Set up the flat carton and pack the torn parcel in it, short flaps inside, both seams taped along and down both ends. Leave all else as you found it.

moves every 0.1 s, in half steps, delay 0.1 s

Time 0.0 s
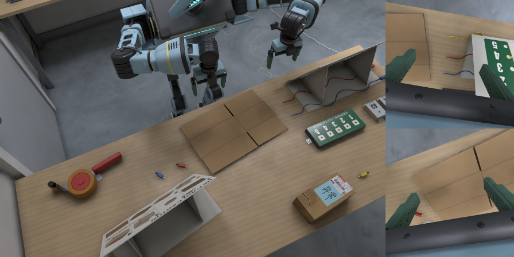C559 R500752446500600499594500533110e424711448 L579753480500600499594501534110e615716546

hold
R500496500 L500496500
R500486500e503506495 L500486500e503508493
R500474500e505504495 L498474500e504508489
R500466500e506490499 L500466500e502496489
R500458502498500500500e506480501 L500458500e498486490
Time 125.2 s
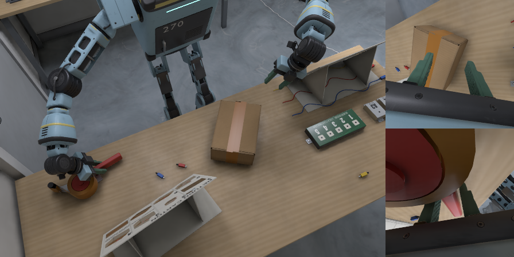C559 R387797381545584531443501582032e363725436 L563742443458591506590542488055e599686515

R500488500500500502500
R498468498501500504512
R493434493497500505500
R485410489492500510500
R477404486486500521500
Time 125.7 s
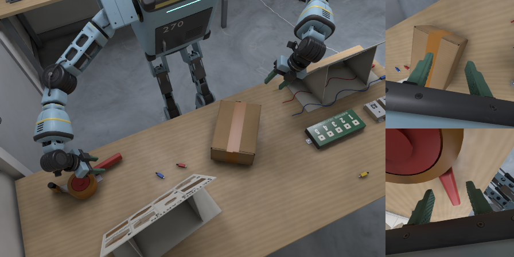C559 R386786379542586529443500582055e360721438 L563742443458591506590542488055e599686515

R472404483480500531500
R469404478476500533500
R473418479477500529500
R485456489489500517500
hold
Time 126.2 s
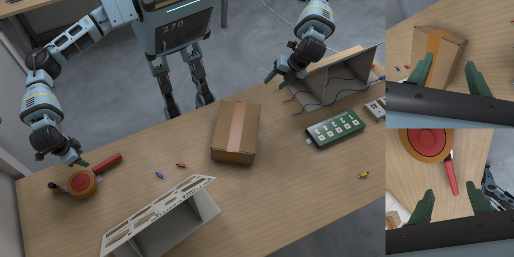C559 R379762375517598511443500582055e349705443 L563742443458591506590542487055e599686515

hold
hold
hold
R500500502
R498500502
R498500502
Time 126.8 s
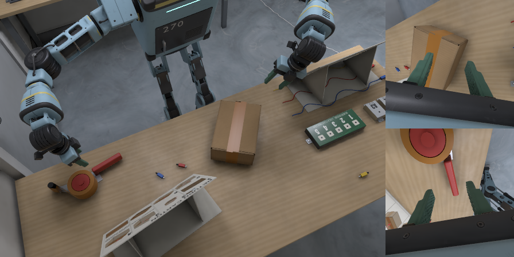C559 R379762375517598512443500582055e350705443 L563742443458591506590542488055e599686515

hold
hold
hold
hold
hold
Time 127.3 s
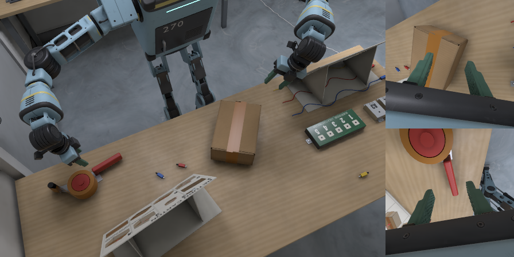C559 R378762375517598512443500582055e349705443 L563742443458591506590542488055e599686515

hold
hold
hold
hold
hold
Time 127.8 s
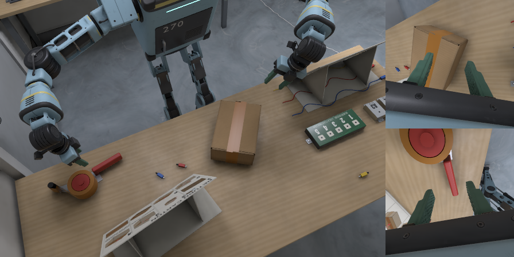C559 R378762375517598512443500582055e349705443 L563742443458591506590542488055e599686515

done
